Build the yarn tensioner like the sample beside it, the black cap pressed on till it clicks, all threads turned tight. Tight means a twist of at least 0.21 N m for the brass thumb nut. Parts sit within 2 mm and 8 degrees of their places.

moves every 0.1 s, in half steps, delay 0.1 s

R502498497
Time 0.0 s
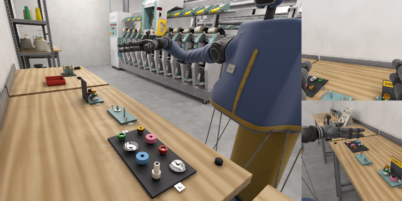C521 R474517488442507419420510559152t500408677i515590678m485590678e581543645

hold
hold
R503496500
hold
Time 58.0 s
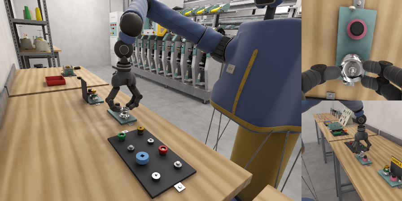C521 R470581425499600499580501560036t500470659i515528660m485528661e484457527

R503508500
R503508500
R502508497
R502508497
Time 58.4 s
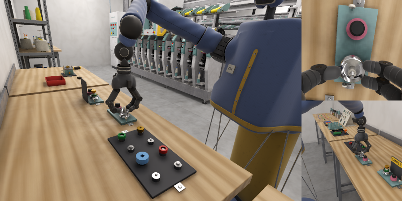C521 R470584425499600499580501560036t500470659i515528660m485528661e483458527

R503508500
R503504500
hold
Rt500512494
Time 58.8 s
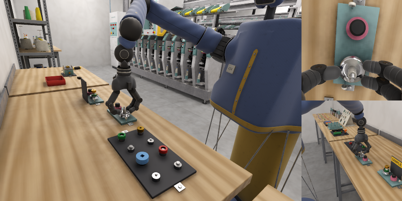C521 R470585425499600499580501560036t500470659i515528660m485528660e483459527

Rt500513494i500490497
Rt500511495i500492497m500492497
Rt500505498i500496499m500496499
Rt500499500i500501500m500501500
Rt500498500i500502500m500502500
Rt500496500i500504500m500504500
Rt500495500i500505500m500505500
Rm500504500
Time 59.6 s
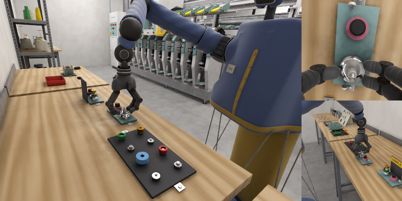C521 R470585425499600499580501560041t500467659i515531661m485531661e483459526

hold
Rt500500499
R501482498e505490504
R501466498t500501500e509480507
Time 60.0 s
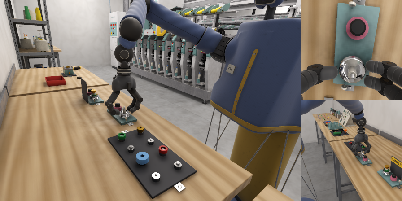C521 R470585425499600499580501560046t500465658i515533661m485533661e483458527

R504450495e511476506
R505442491e513472503
R505448464e509474472
R510456429500502500500e504482437
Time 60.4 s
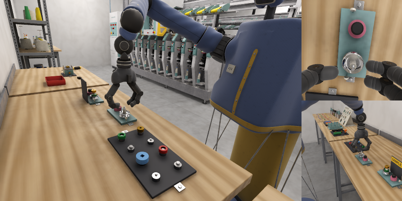C521 R470574424499600499580502560046t500465659i515533661m485534661e486452525

R511472405503504500500e498492412
R512486393503504500500e497502399
R513494389500504500500e500506396
R514498391500504500500
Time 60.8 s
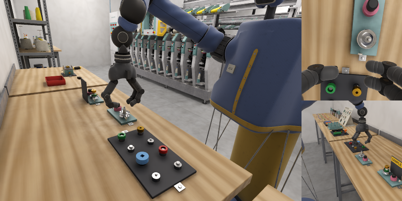C521 R472570402500600500581500558046t500465659i515533661m485534661e486450503

R513502399
R511508407499502502500
R507518439499502502500
R505528471
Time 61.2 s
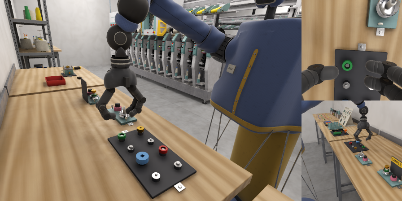C521 R474571381500600501583500556046t500465659i515533661m485534661e487454484

R503522492
hold
hold
hold
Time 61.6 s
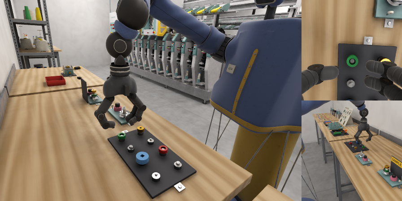C521 R474575379500600500583500556046t500465659i515533661m485534661e486456483

R501522498t500501500i500497499m500497499e495514494
R500546500t500509500i500494500m500494500e489528491
R500548500t500507500i500495500m500495500e486532495
R502536501i500495500m500495500
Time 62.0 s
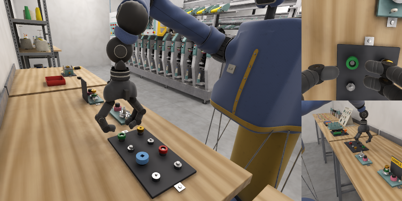C521 R474582379500600500583500556037t500470659i515530660m485530660e485460482

R504522501t500499500i500499500m500499500
R504512498t500502499i500497499m500497499
Rt500501500i500497500m500497500
R503500500t500503499i500496499m500496499
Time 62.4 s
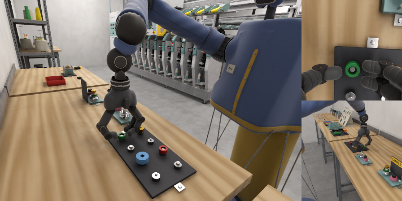C521 R474586379500600500583500556031t500473658i515526660m485527660e484462482

Rt500509496i500491497m500491497
Rt500501499i500498499m500498499
Rt500498501i500502501m500502501
Rt500496503
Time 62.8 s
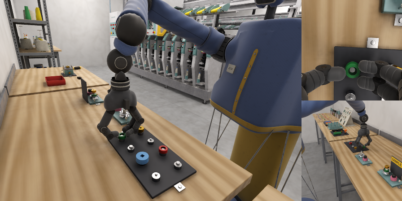C521 R474587380500600500583500556021t500477656i515521658m485521658e484462482

hold
hold
hold
Rt500507500i500495500m500495500
hold
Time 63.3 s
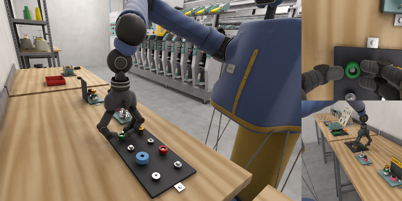C521 R474587380500600500583500556025t500476659i515523660m485523660e484462482

Ri500495500m500495500
Rt500498499i500500501m500495500
R503500500t500501498i500497499m500498499
Rt500508495i500493496m500493496
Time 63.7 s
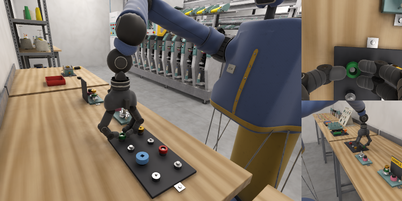C521 R474587380500600500583500556018t500479658i515520660m485519660e484462482

Rt500512494i500491495m500493496
hold
R503488500t500512494i500489495m500491496
R503470500t500512494m500490495
R502448504i500488494
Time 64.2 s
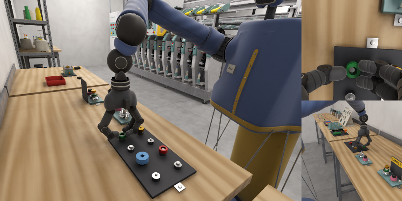C521 R474585380500600500583500556018t500480658i515521660m485519660e484461483

R501432511t500513494
R499434537t500513493
R495452575i500487494e503468574
R493470601t500514492i500486493m500488494e499476596
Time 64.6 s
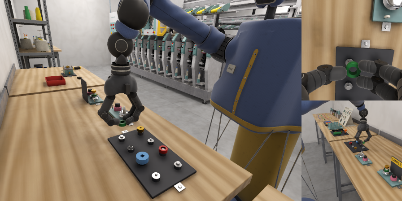C521 R473572386499600500583501556017t500480658i515521661m485519660e486452494

R492482608t500516491i500485492m500487493e497488602
R492492608e497496599
R493498606e499500598
R495506595e501506587
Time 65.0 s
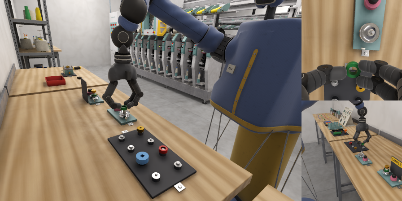C521 R471569410499600499583501556017t500480659i515521661m485519660e486450517

R495518575e500514566
R497528546e495520536
R502534517e490522510
R502528501
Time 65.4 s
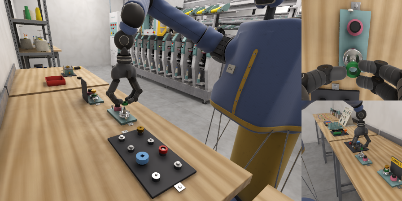C521 R470575425500600499583501556017t500480659i515521661m485519660e486453527

hold
hold
R503496500
hold
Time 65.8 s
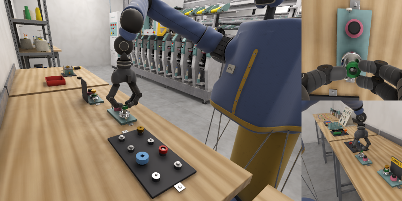C521 R470577425500600500583500556017t500480659i515521661m485519660e485454527

R501500498
R501504498502500501500
R498508499
R498508499
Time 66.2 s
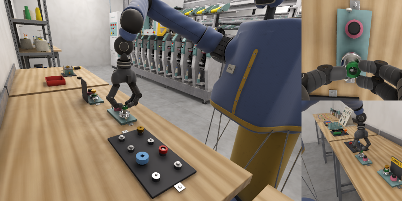C521 R470578425499600501583500556017t500480659i515521661m485519660e485455526

R501510498
R503514500
R503520500
R501498498
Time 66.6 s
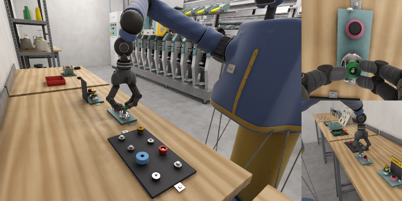C521 R470579425499600500583501556017t500480657i515522661m485520660e484456525

hold
hold
hold
hold
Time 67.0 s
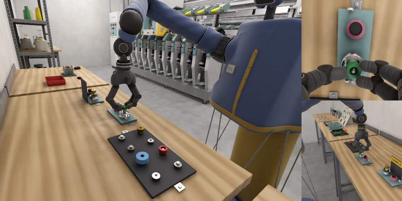C521 R470579425499600501583500556017t500480658i515522661m485518660e485455526

hold
R501498498507500488500t500516490m500488494
R501498496513500477500
R501498493511500483500
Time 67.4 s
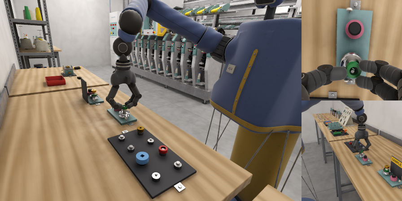C521 R470579425503600502583496556017t500480658i515522661m485518660e484455524

R501496496505500494500
R503496500
R504502501
R503506500
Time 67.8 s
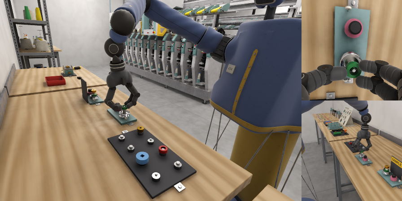C521 R470579425511599507582487556017t500480658i515522661m485518660e483456519

R501506498
hold
hold
R501502498
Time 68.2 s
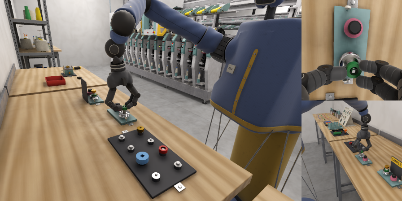C521 R470580425511599507582487556017t500481658i515522661m485518660e483457519

R500498497
hold
hold
R506496499
R507496498t500516490m500489495
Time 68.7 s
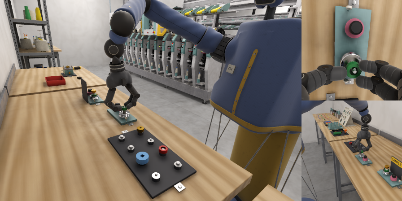C521 R469580424511599507582487556017t500480658i515522661m485518660e483457519

hold
R503498500
hold
R503498502
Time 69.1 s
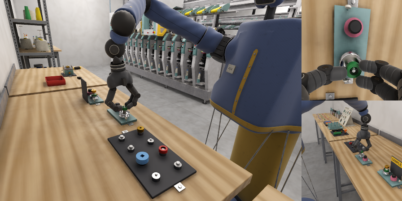C521 R470580424511599507582487556017t500480658i515522661m485518660e483457519

R502496501
R500496500
hold
R501498498
